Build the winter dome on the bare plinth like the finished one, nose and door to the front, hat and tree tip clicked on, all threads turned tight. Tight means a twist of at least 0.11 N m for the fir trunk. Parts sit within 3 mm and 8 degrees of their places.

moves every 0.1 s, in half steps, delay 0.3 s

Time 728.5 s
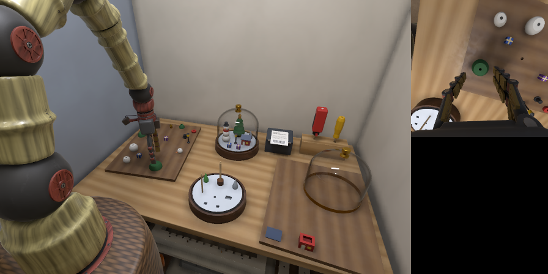C533 R440647445501600499489501599071e431492387

hold
hold
hold
hold
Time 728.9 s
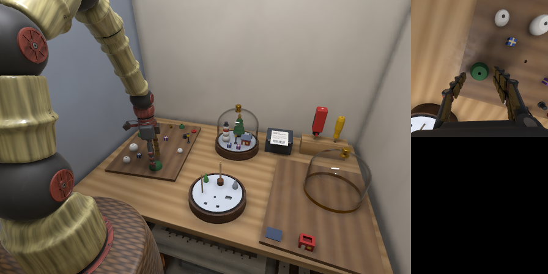C533 R439650444500600500489500599071e431493388

R505496498
hold
hold
R503498497
hold
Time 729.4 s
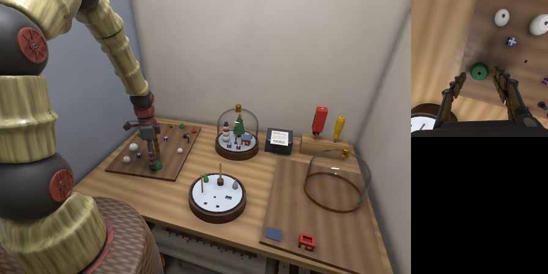C533 R440650444500600500489500599071e431493388

hold
R501512497
R500528496
R500534496
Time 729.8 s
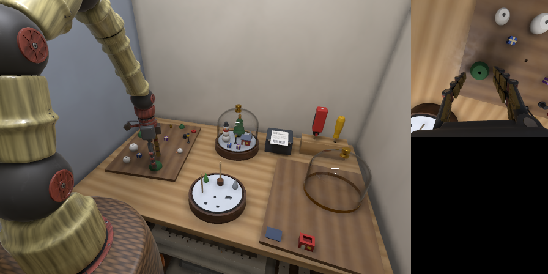C533 R440650444500600500489500599071e432493388

R502526499
R501514497
hold
R500496496502500499482
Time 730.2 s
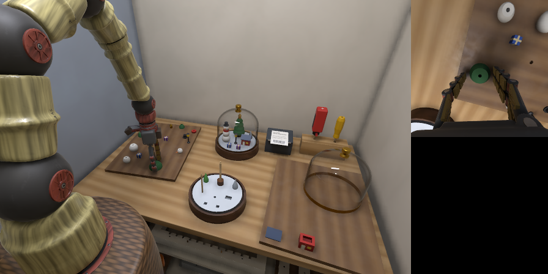C533 R440656444500600499489501599071e432497391

R501496497
hold
hold
hold
